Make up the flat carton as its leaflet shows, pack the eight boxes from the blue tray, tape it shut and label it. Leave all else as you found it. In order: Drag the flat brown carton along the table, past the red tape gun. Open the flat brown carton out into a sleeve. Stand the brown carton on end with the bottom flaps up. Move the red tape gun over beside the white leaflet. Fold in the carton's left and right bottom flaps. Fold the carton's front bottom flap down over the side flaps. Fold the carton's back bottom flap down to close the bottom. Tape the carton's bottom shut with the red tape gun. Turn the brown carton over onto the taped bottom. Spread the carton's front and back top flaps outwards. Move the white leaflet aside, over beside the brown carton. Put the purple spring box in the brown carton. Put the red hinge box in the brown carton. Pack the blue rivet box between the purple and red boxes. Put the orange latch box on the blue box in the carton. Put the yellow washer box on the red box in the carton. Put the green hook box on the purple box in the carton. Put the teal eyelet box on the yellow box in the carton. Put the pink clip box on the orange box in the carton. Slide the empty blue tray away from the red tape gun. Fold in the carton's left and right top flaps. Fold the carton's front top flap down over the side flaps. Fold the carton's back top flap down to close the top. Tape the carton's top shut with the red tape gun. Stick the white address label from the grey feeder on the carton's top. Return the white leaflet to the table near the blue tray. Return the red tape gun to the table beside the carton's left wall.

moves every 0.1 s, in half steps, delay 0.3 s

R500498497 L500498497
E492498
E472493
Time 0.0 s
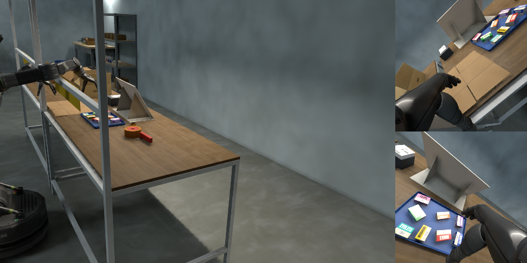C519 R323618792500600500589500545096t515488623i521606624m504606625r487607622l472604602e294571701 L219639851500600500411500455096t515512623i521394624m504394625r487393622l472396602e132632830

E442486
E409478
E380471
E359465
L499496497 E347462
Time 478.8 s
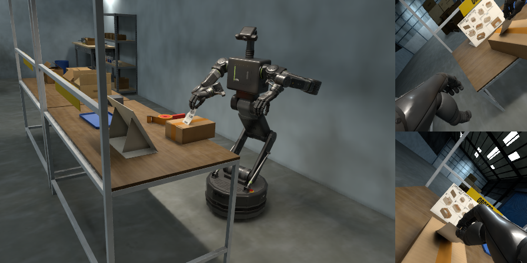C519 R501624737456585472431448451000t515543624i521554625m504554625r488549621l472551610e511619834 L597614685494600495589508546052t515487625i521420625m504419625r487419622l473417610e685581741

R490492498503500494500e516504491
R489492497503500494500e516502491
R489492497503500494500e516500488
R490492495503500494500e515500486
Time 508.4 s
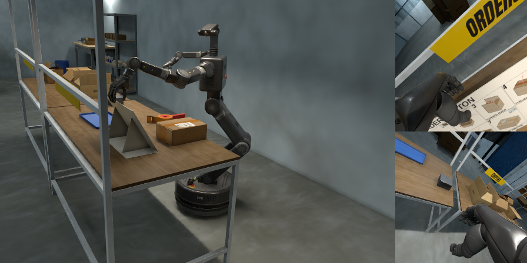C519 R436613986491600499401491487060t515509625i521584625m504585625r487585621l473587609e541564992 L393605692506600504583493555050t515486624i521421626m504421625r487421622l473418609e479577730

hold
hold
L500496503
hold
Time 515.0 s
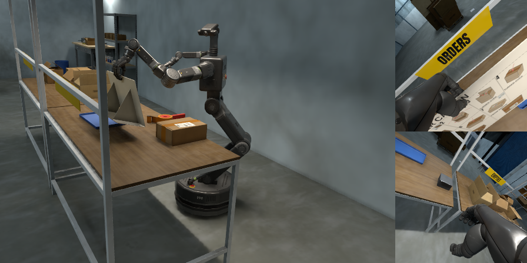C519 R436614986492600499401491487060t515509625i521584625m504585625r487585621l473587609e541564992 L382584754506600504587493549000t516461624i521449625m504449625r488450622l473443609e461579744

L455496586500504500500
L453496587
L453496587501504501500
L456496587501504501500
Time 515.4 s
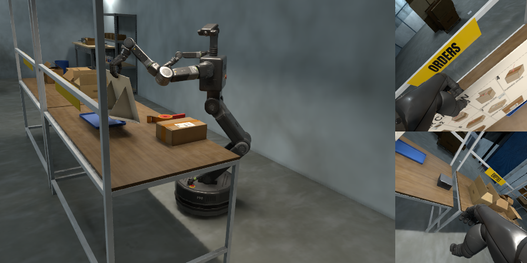C519 R436614986492600499401491487060t515509625i521584625m504585625r487585621l473587609e541564992 L372584771506600503588493547000t516461624i521448625m504449625r488450622l473443609e451578757

L465496590
L476494592499504501500e479482565
L495496595e483486555
L515496594
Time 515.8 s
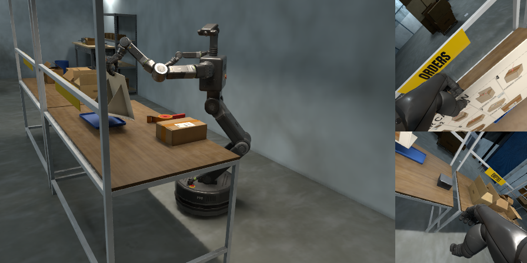C519 R436614986492600499401491487060t515509625i521584625m504585625r487585621l473587609e541564992 L362584789507600503589492545000t516461624i521448625m504449625r488450622l473443609e443575771

L532496590501502501500
L543496587t503476489m500504499
L548498584
L551498584500502500500
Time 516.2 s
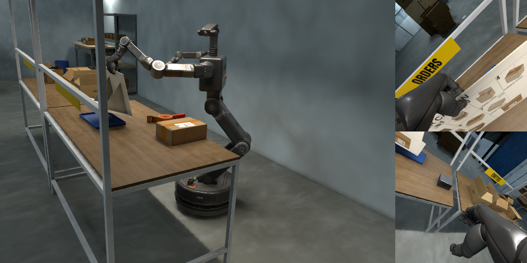C519 R436614987492600499401491487060t515509625i521584625m504585625r487585621l473587609e541564992 L360584808506600502590493543000t516461624i521449625m504449625r488450622l473443609e439572783

L551496584
L551496584
L551496584501502499500e496494537
L552498582e497476527
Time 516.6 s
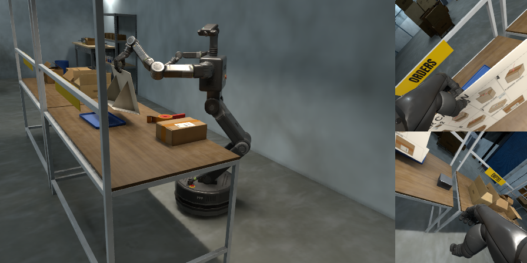C519 R436614987491600499401491487060t515509625i521584625m504585625r487585621l473587609e541564992 L369584826506600503590494542000t516461624i521448625m504449625r488450622l473443609e438575789

L552496582e497462527
L551498581500502500500e499462528
L545514573e499480531
L538532559e498492526
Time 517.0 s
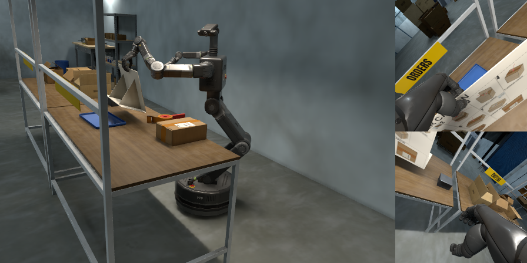C519 R436614987492600499401491487060t515509625i521584625m504585625r487585621l473587609e541564992 L378584843506600503591494541000t516461624i521449625m504449625r488450622l473443609e437575796

L523550534e500502503
L511562512e499502489
L503564497501500499500e500506479
L501558496e502508480
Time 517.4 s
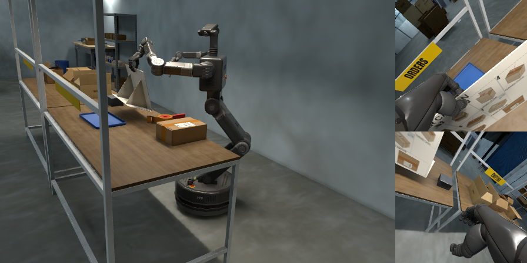C519 R436614987491600499401491487060t515509625i521584625m504585625r487585621l473587609e541564992 L387587858506600502591494541000t516461624i521449625m504449625r488449622l473443609e437570801

L493544493e501506487
L482530490
L465520482
L455514475
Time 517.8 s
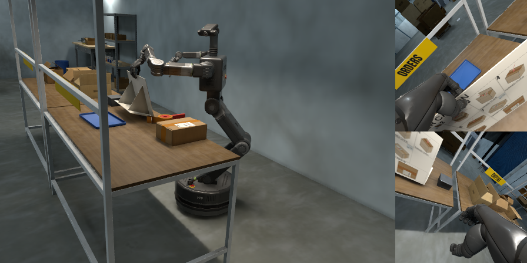C519 R436614986492600499401491487060t515509625i521584625m504585625r487585621l473587609e541564992 L388600860506600502591493540000t516461624i521449625m504449625r488449622l473443609e437572798

L451516474
L452518476
L456520480t502477489i498517491m501504497
L462520482
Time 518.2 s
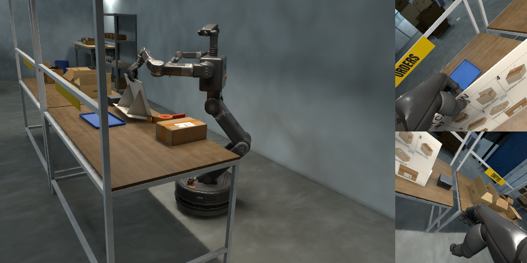C519 R436614987491600499401491487060t515509625i521584625m504585625r487585621l473587609e541564993 L382606857506600502591493540000t516461624i521448625m504449625r488449622l473443609e437573797

L471516484
L481510488
hold
hold
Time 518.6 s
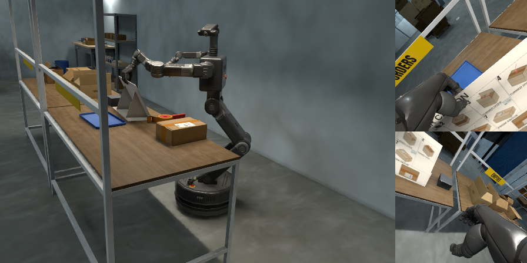C519 R436614987491600499401491487060t515509625i521584625m504585625r487585621l473587609e541564992 L373610853507600503591493540000t516461623i522448625m505448625r488448622l473443609e437574797

Lt502478491r500504498l500501500
hold
hold
Lt501488496i498509496m500502499r501502499
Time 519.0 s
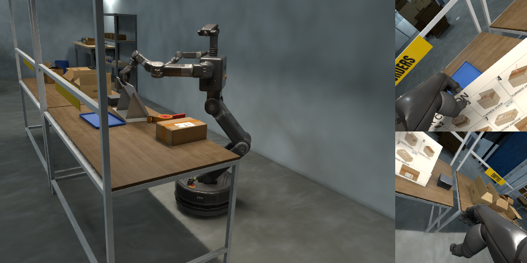C519 R436614987491600499401491487060t515509625i521584625m504585625r487585621l473587609e541564993 L370611852507600503591493540000t516461623i522448625m505448625r487448622l473443609e437575798

Lt500499500i500500501m500500501r501500500l500499500
Lt500501500i500499500m500499500r500499500
Lt500501500i501499500m500498500r500498500l500498500
Lt500502499i500499499m500498499r500498500l500497500
L503500497t500502499i500498499m500497499r500497500l500496500
Lt500510500i500490499m500490500r501492499l500492500
Lt500514501i500483499m500486500r500487500l499488500
Lt500516501i500478498m500485500r499482500l500489500
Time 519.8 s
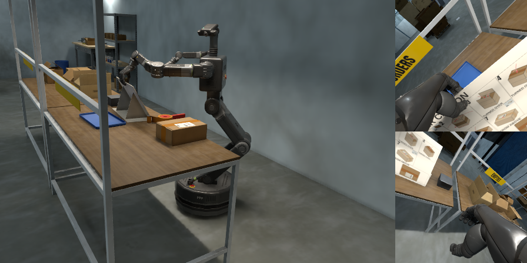C519 R436614987492600499401491487060t515509625i521584625m504585625r487585621l473587609e541564992 L370611852507600503591493540003t516463623i522445626m505446625r487446622l473441609e437575798

Lt499509501i499487500m500489500r500486500l500490500
Li499497501l500494500
Lt500501500
Lm499499500
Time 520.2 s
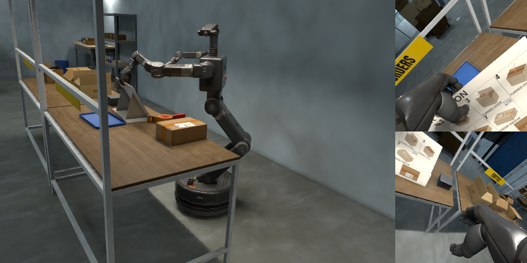C519 R436614987491600499401491487060t515509625i521584625m504585625r487585621l473587609e541564992 L370612852506600502591493540031t516476624i522429624m505432625r487433622l473429609e437575798

hold
hold
hold
hold
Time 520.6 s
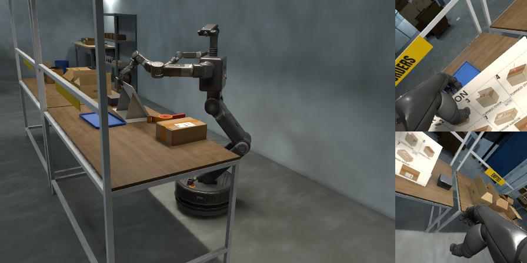C519 R436614987491600499401491487060t515509625i521584625m504585625r487585621l473587609e541564992 L370612852506600502591493540039t515480624i521425625m504426625r488425622l473424609e437575798

hold
L503498494
hold
L503498494
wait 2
E499500
E487507
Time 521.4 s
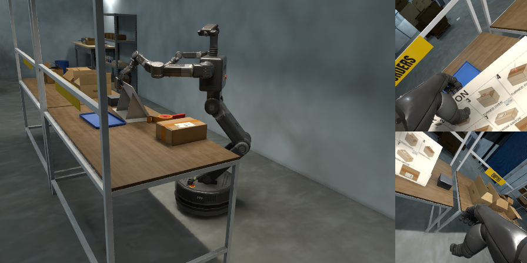C519 R436614987491600499401491487060t515509625i521584625m504585625r487585621l473587609e541564993 L370612852506600502591493540039t515480624i521425625m504426625r488425622l473424609e437575797

E462523
E429543
E403560
E393566
E404559
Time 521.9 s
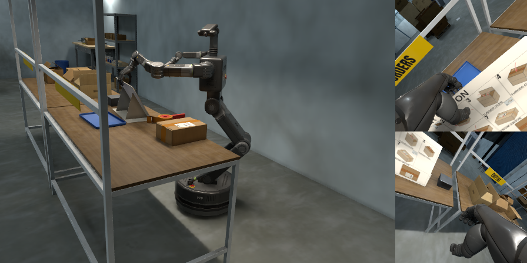C519 R436614987491600499401491487060t515509625i521584625m504585625r487585621l473587609e541564992 L370612852506600502591493540039t515480624i521425625m504426625r488425622l473424609e437575797

E432541
hold
hold
hold
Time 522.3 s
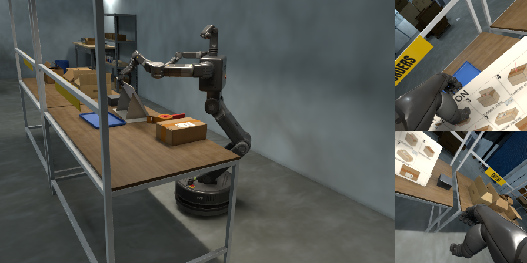C519 R436614987491600499401491487060t515509625i521584625m504585625r487585621l473587609e541564993 L370612852506600502591493540039t515480624i521425625m504426625r488425622l473424609e437575797

hold
hold
hold
R505502452502488500500t500499500i500502500m500501500r500501500l500501500 L499482496
R509508408502476500500t500493500i500507500m500507500r500507500l500504500 L495466495
